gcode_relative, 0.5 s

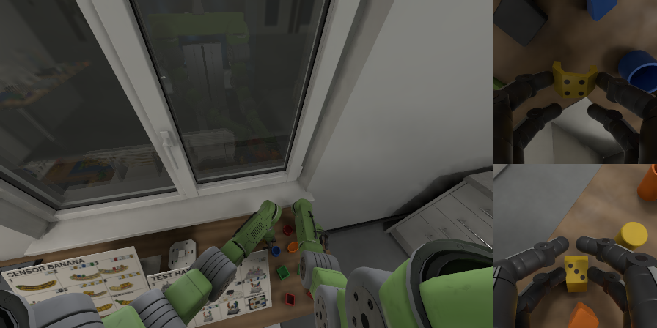R 331 -408 38, -52 -42 -74, -63 78 0, 6, tips 18 -13 145, 18 9 144, -18 20 146, -18 -17 146. L 382 -111 57, -15 10 -98, -56 -83 1, 38, tips 19 27 147, 18 -27 147, -18 -21 146, -18 22 146. Base. Camera 113 -10 923, 68 -7 -73, -10 -100 0

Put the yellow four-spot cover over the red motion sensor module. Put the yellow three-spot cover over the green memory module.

T1 G91 G1 X-0.5 Y-1.7 Z0.4 A0.0 B0.0 C-0.8 S5.3
T2 G91 G1 X0.8 Y1.4 Z6.7 A0.0 B0.0 C0.3 S22.7
T2 M100 (middle) 0.0 1.4 -0.1
T2 M100 (ring) 0.0 -1.3 0.1
